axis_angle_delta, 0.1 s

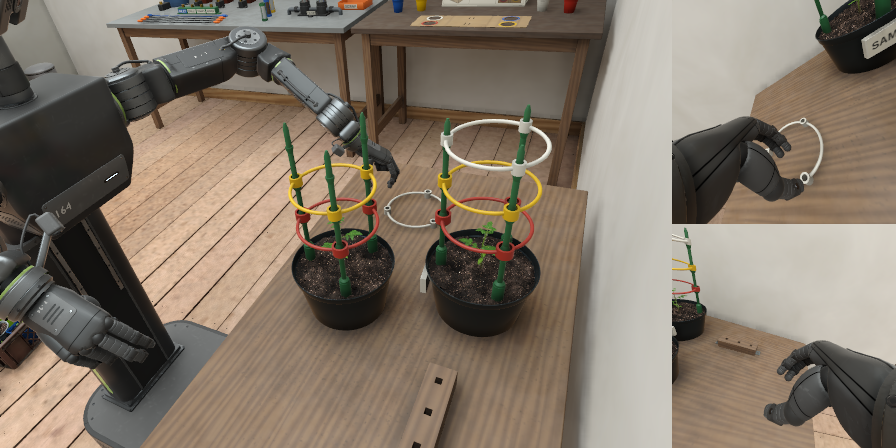R 491 -241 303, 11 39 -92, 97 -24 2, 39, tips 12 13 105, 20 65 106, 5 65 105, -8 34 55, -18 32 50. L 555 443 112, 1 -4 -100, -93 -37 1, 36, tips 12 -15 105, 20 -64 105, 6 -63 105, -8 -33 55, -18 -33 50. Base. Camera 922 -429 737, -40 68 -62, 90 43 -11

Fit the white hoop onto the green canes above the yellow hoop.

right position: 0.0 0.0 0.0; gripper: 3.9; thumb: 0.0 0.0 0.0; index: 0.0 0.0 0.0; middle: 0.0 0.0 0.0; ring: 0.0 0.0 -0.1; little: 0.0 0.0 0.0
left position: 0.7 2.1 -3.6; rotation: 0.91 0.18 0.38 2.1; gripper: 3.6; thumb: 0.0 0.0 0.0; ring: 0.0 -0.1 0.0; little: 0.0 0.0 0.0
base: 0.0 0.0 0.0
